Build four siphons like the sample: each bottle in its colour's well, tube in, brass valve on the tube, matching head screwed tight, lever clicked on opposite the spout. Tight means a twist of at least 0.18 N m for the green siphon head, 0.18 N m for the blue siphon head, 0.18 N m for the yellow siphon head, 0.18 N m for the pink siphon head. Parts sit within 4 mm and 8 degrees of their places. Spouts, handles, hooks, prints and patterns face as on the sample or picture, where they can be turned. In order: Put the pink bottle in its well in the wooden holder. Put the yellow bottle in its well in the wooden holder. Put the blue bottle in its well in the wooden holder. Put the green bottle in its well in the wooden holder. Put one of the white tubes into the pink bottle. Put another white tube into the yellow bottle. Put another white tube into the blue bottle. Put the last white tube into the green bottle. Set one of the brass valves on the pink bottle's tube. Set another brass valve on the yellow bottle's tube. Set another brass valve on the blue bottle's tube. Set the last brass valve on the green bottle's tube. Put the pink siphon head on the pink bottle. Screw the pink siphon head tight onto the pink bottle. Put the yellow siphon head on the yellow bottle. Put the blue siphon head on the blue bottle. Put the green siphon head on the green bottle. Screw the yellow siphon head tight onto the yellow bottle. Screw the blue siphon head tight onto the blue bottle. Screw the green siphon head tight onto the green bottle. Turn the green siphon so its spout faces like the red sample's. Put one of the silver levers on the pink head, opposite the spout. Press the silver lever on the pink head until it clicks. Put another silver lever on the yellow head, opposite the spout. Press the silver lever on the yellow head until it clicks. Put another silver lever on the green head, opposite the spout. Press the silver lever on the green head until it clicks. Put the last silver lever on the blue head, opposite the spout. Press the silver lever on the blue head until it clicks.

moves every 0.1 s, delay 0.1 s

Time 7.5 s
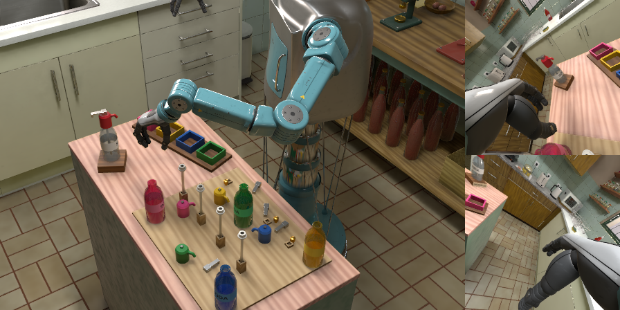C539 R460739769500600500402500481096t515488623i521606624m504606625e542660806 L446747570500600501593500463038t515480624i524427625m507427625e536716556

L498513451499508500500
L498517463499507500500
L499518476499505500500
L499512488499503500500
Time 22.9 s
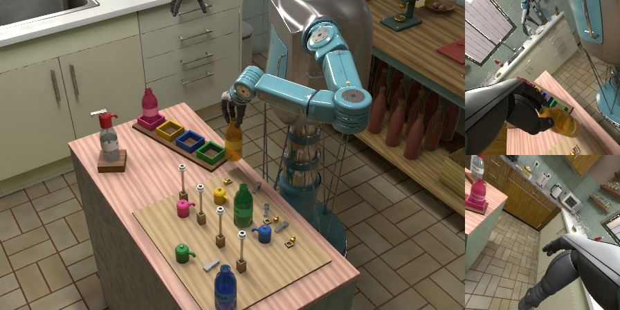C539 R460739769500600500402500481096t515488623i521606624m504606625e542660805 L500748604501600499553499415018t516469624i524436625m506436625e574699545

L461498540500497501500
L461499540500497501500
L460499539500497500500
L458499538500497500500
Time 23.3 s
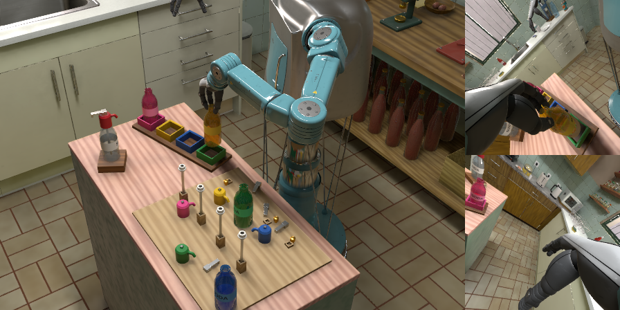C539 R460739769500600500402500481096t515488623i521606624m504606625e542660805 L483748622501600499557499418018t516469624i524436625m506436625e548710550

L457498537500497501500
L457498536500497501500
L457499535500497501500
L456501534501497501500e461499535
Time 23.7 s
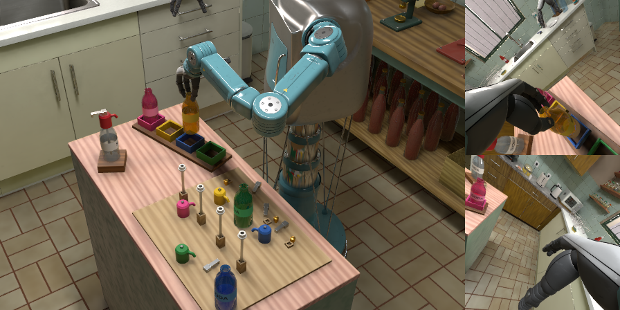C539 R460739769500600500402500481096t515488623i521606624m504606625e541660805 L465747638501600499561499420018t516469624i524436625m506436625e525715563

L457504531501497501500
L466510523500498501500
L478514514
L490510506500499501500
